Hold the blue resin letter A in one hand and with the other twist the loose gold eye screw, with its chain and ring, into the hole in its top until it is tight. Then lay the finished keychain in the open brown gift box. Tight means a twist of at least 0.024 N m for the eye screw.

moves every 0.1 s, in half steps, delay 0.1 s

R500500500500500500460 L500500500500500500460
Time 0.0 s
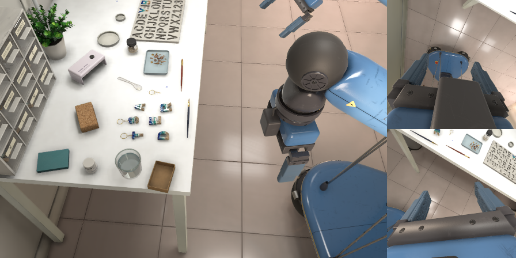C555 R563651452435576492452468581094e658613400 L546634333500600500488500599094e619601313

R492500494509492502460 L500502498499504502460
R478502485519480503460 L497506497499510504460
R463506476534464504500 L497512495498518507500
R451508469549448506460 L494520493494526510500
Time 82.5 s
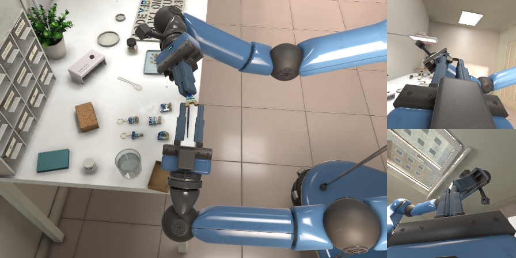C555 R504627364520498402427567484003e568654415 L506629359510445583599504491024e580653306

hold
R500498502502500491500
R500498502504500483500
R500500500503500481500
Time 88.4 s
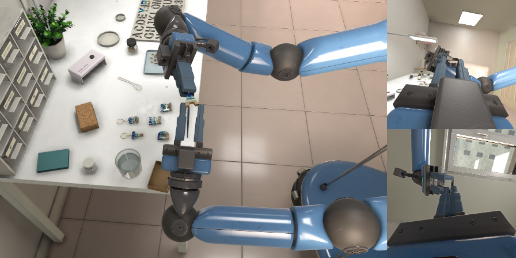C555 R504627364520498402528404508004e568655415 L506629359510445583599504491024e580653306

R502500500501500496500
R500500500
hold
hold
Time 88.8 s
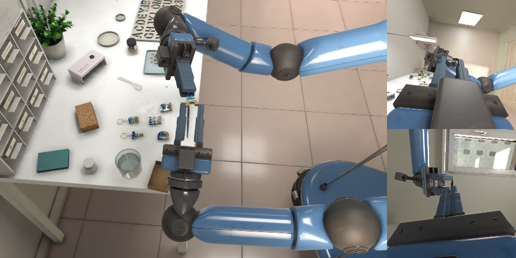C555 R504627364520498402524403507004e568654415 L506629359510445583599504491024e580653306

R502498500503500489500
R502498500505500478500
R500500500506500474500
R500500500505500472500
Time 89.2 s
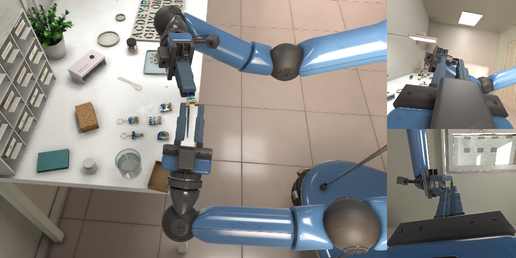C555 R504627364520498402514401505004e568655415 L506629359510445583599504491024e580653306

R500500500506500474500
R500500500506500474500
R500498500506500474500
R502498500504500476500
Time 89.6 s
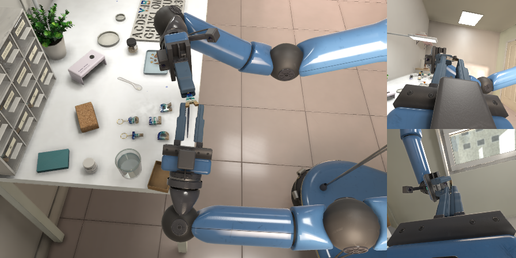C555 R504627364520498402493400500004e568655415 L506629359510445583599504491024e580653306

R502500500502500485500
R500500500
hold
hold
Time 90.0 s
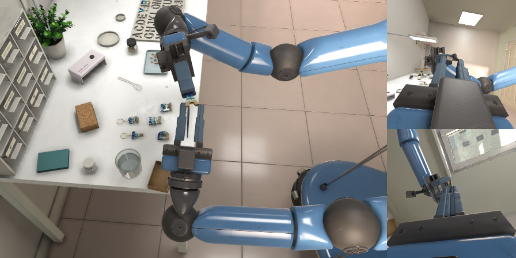C555 R504627364520498402484401499004e568655415 L506629359510445583599504491024e580653306

R502500500501500498500
R502500500503500489500
R500500500505498478500
R500498500504498474500
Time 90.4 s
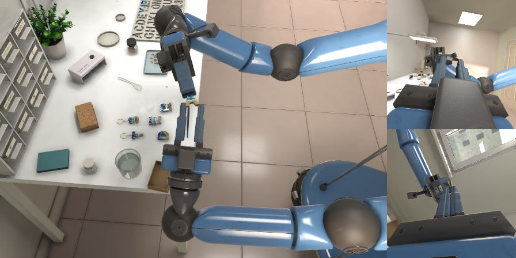C555 R504627364520498402478403497004e568655415 L506629359510445583599504491024e580653306

R500498500506500474500
R500500500506500474500
R500500500506500474500
R502500500506500474500
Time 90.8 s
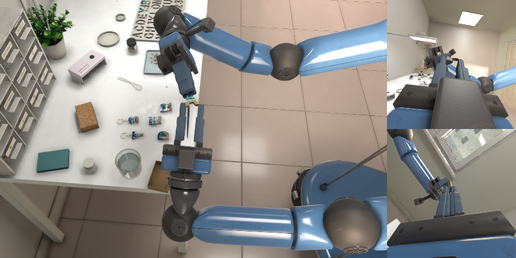C555 R504627364520498402458409493004e568654415 L506629359510445583599504491024e580653306

R502498500504500474500
R500498500502500485500
hold
hold
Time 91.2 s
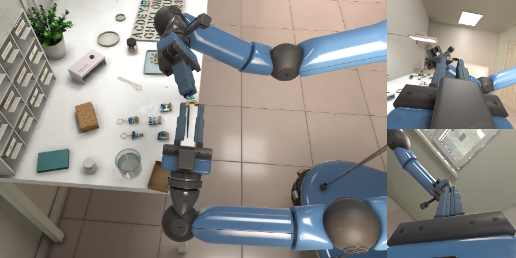C555 R504627364520498402446416491003e568655415 L506629359510445583599504491024e580653306

R502500500501500498500
R502500500503500487500
R500500500505500478500
R500500500504498474500
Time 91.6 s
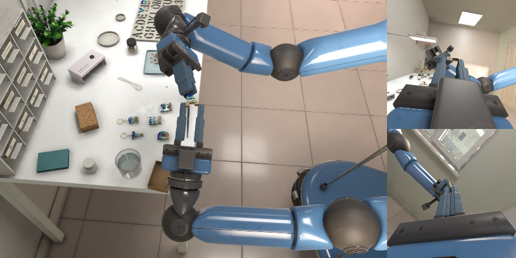C555 R504627364520498402440420489004e568655415 L506629359510445583599504491024e580653306

R500498500504498474500
R502498500506500474500
R502498500506500474500
R500500500506500474500
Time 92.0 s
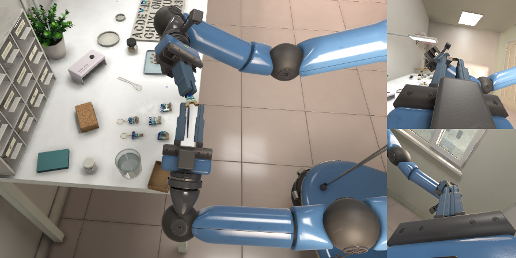C555 R504627364520498402424436486003e568655415 L506629359510445583599504491024e580653306

R500500500506500476500
R500500500502500485500
hold
hold
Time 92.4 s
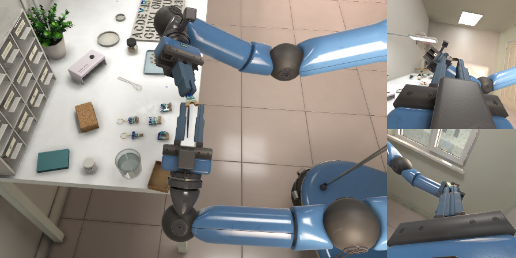C555 R504627364520498402417446484003e568655415 L506629359510445583599504491024e580653306

hold
R502498500503500489500
R502498500504500476500
R500498500506498474500
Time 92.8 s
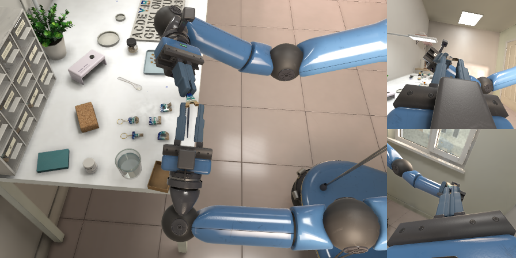C555 R504627364520498402414451483003e568655415 L506629359510445583599504491024e580653306

R500500500506498474500
R500500500506500474500
R502500500506500474500
R502498501506500474500
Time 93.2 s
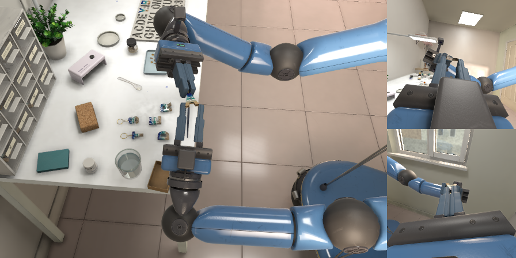C555 R504627364520498402406471481004e568654415 L506629359510445583599504491024e580653306

R500498500504500474500
R500498500502500485500
R500500500501500496496
R502500500501500498497
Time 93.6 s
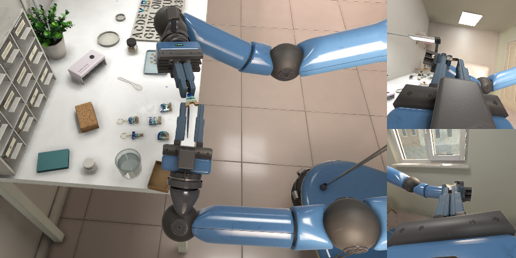C555 R504627364520498402403485480005e568655415 L506629359510445583599504491024e580653306

hold
R500498500500500500509
hold
hold
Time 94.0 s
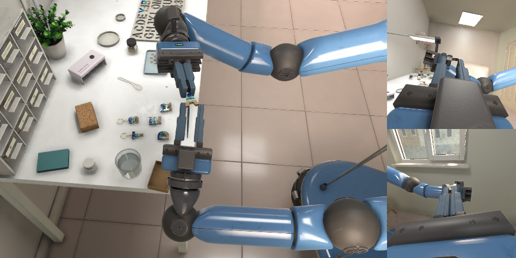C555 R504627364520498402403485481005e568655415 L506629359510445583599504491024e580653306

hold
R502500501502500491500
R502500501502500485500
R500500500504500483500
R500500500504498483500
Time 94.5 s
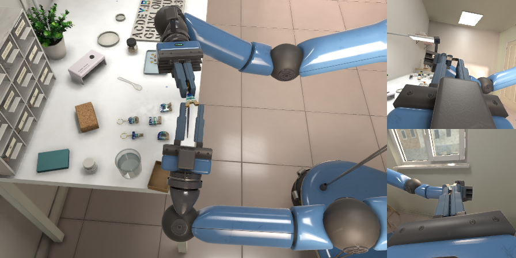C555 R504627364520498402402491480006e568655415 L506629359510445583599504491024e580653306

R502500500503498489509
R502500500501500496500
hold
hold
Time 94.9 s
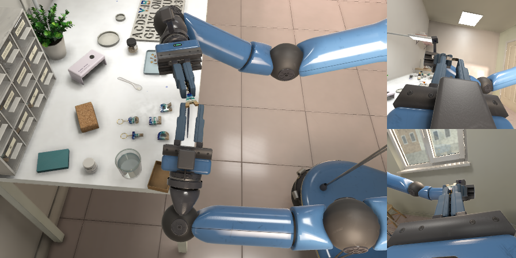C555 R504627364520498402402498480007e568655415 L506629359510445583599504491024e580653306

R500498500
hold
R500500500500500500509
hold
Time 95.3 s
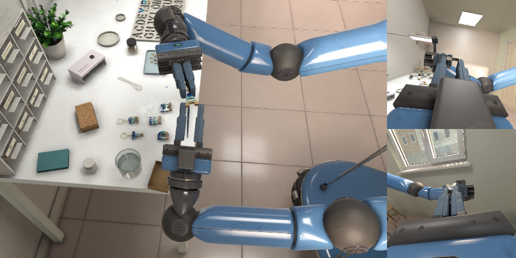C555 R504627364520498402402499480008e568655415 L506629359510445583599504491024e580653306

hold
hold
R502498500502500500527
hold
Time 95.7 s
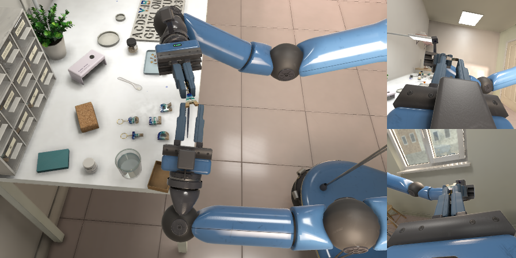C555 R504628364520498402402499480015e568655415 L506629359510445583599504491024e580653306

hold
hold
R498500509
R497500521
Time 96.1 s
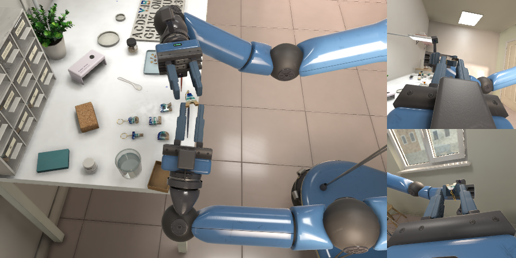C555 R504627364520499402402499480035e568655415 L506629359510445583599504491024e580652306

R499500537
R503500553
R507500562 L502502500497496505500
R513500561 L501508498491486515500
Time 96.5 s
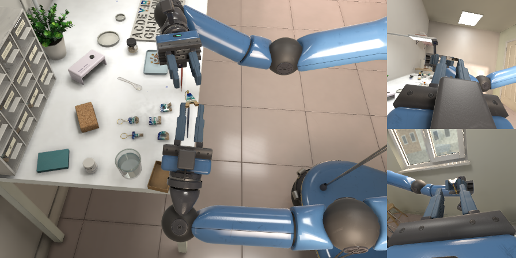C555 R505628376520499402402499480035e568653421 L507629359510446583600506492024e580653305

R517500553 L499516494480480528500
R518498539 L495524489468476539500
R512498524 L493528487462476546500
L489530488456480548500
